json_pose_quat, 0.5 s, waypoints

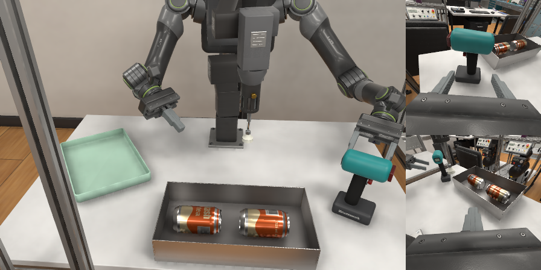R 662 -159 170, 57 67 -47, 77 -64 0, 0. L 705 347 122, 78 -46 -42, -49 -87 5, 80. Camera 1482 -18 657, -85 -8 -53, -8 100 -1
{"right": {"position": [0.662, -0.159, 0.170], "rotation": [0.216, -0.777, -0.362, -0.467], "gripper": 0.000}, "left": {"position": [0.705, 0.347, 0.122], "rotation": [0.156, 0.819, -0.201, 0.515], "gripper": 0.080}}

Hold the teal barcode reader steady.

{"right": {"position": [0.662, -0.159, 0.158]}, "left": {"position": [0.705, 0.347, 0.110]}}
